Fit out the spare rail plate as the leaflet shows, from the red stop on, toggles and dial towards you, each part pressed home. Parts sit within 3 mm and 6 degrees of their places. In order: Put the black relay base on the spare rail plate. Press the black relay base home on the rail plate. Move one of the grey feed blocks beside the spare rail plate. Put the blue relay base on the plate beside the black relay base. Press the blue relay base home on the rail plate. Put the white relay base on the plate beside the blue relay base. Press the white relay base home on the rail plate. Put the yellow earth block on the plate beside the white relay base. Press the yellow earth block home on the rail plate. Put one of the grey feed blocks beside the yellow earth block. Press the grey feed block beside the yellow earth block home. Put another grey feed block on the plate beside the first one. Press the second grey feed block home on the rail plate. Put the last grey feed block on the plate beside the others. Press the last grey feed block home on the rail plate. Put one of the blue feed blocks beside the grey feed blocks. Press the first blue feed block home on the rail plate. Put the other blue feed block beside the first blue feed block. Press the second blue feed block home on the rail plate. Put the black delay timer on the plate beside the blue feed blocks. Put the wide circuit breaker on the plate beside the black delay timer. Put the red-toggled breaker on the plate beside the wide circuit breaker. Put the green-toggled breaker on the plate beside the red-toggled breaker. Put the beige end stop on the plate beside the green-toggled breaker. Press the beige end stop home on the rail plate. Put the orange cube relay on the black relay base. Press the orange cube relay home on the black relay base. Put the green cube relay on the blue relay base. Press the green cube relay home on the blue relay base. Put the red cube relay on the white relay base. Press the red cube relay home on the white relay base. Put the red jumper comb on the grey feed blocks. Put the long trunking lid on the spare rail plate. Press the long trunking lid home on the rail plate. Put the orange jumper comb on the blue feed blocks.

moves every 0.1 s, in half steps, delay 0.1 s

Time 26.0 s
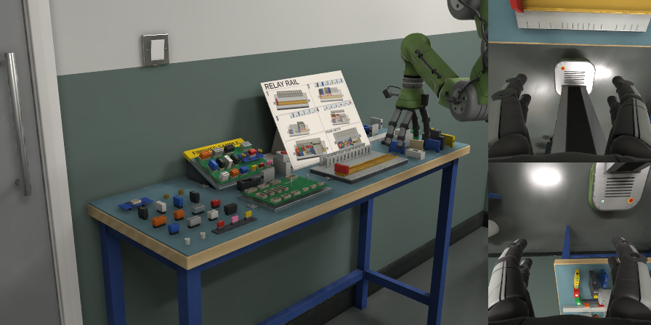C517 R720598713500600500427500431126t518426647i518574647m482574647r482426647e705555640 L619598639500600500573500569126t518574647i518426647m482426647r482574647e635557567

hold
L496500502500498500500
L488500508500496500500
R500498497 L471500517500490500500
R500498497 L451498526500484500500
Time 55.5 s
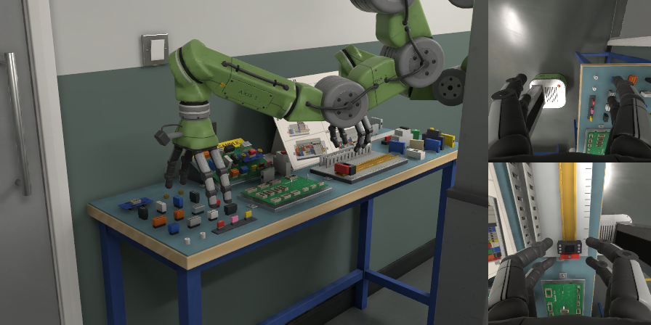C517 R580606654506600506569500427050t518467647i518533647m482534647r482465647e636554604 L476591513500600500434500575126t518574647i518426647m482426647r482574647e549550529

hold
hold
hold
B501496500
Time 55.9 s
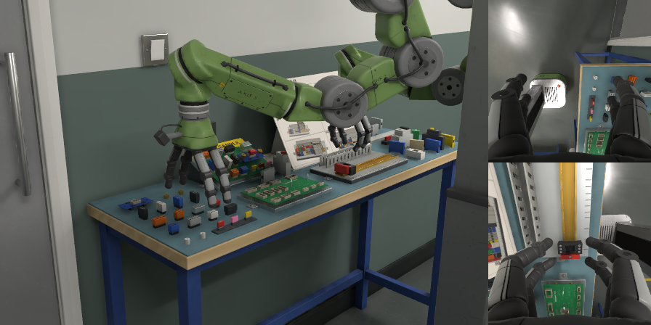C517 R580606655507600506569499427050t518467647i518533647m482533647r482467646e636554605 L476592514500600500434500575126t518574647i518426647m482426647r482574647e549550529

B502488500
B504478500
B506469500
B507460500
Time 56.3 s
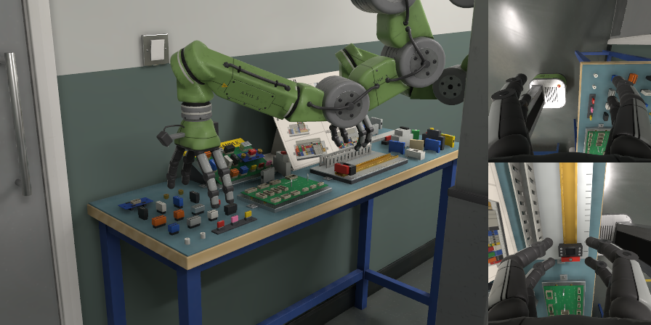C517 R582606657507600506569500427050t518467647i518533647m482533647r482467646e639554608 L478592516500600500434500575126t518574647i518426647m482426647r482574647e552550533

B508453500
B510447499
B511441499
B512436499
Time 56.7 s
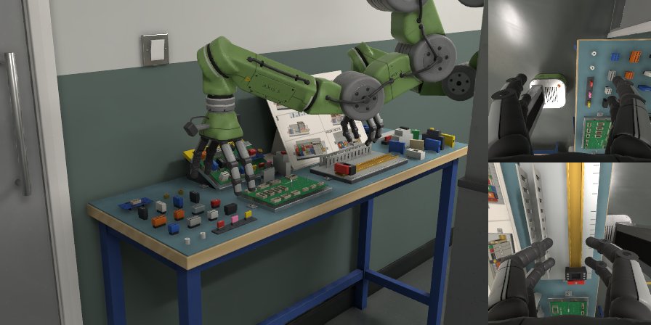C517 R594606673507600506568499427050t518467647i518533647m482533647r482467646e650554623 L490591533500600500434500575126t518574647i518426647m482426647r482574647e563550548

B512433500
B513430500
B512429500
B512429499
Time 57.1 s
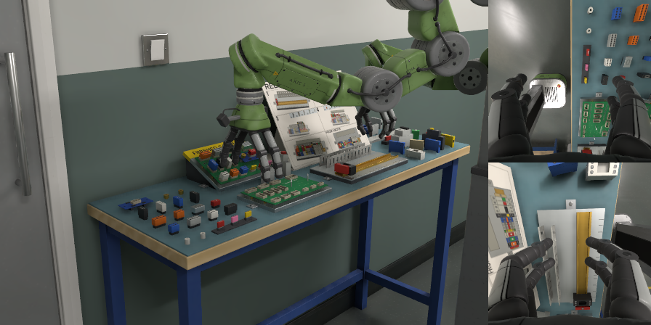C517 R610606696507600506568499427050t518467647i518533647m482533647r482467646e666554646 L506592555500600500434500575126t518574647i518426647m482426647r482574647e579550570

B512431499
B513433500
B512437500
B510442500
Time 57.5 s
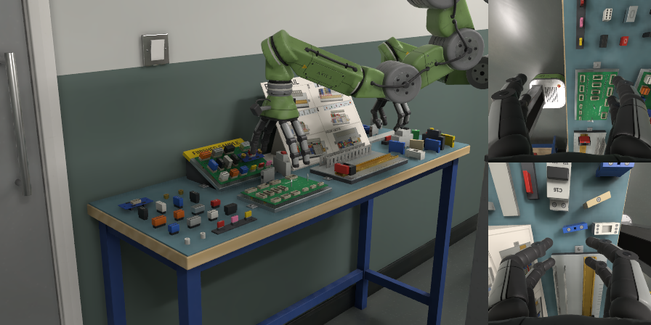C517 R627606720507600505568499427050t518467647i518533647m482533647r482467646e683554669 L523591579500600500434500575126t518574647i518426647m482426647r482574647e596550594

B509448499
B508455500
B507462500
B505471500
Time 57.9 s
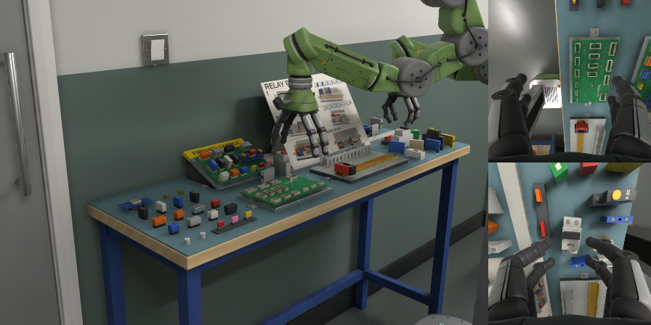C517 R641606738506600505568499427050t518467647i518533647m482533647r482467646e697554687 L537591598499600500434500575126t518574647i518426647m482426647r482574647e609550612

B504480500
B502489500
hold
hold
